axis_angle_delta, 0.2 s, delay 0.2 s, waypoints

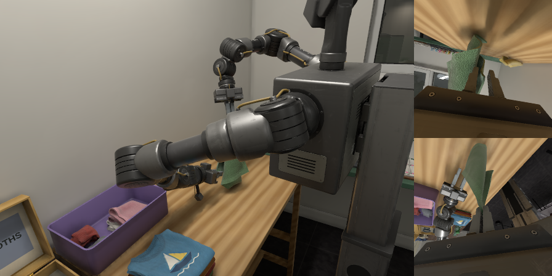R 431 -83 324, -33 27 -90, -64 -77 0, 3. L 466 -24 92, 4 -93 -36, 100 4 0, 22. Base. Camera -161 784 662, 59 -71 -37, -78 -63 -4

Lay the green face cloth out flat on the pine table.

right position: 0.0 0.0 0.0; gripper: 0.4
left position: 0.0 0.0 0.0; gripper: 1.8
base: 0.0 0.0 0.0
